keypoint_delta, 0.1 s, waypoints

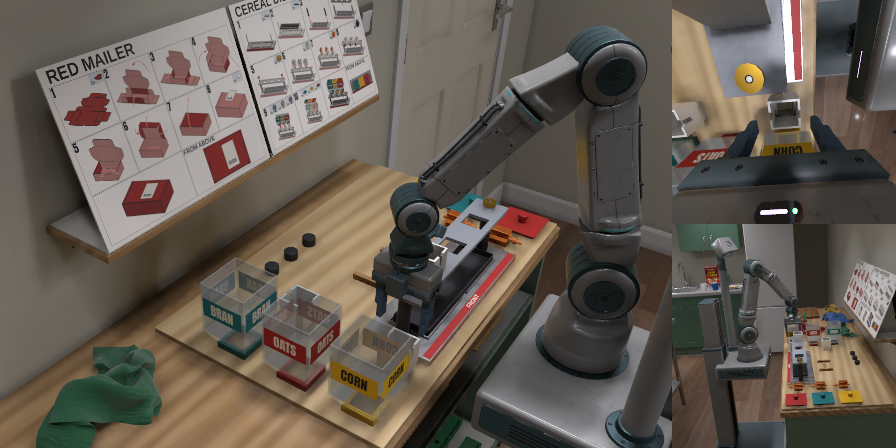R 148 827 1002, 0 100 0, 83 0 -55, 75. Base. Camera 967, 2 54 84, 100 -4 0

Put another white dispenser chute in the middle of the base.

R500515499499500500500500500 B500500500
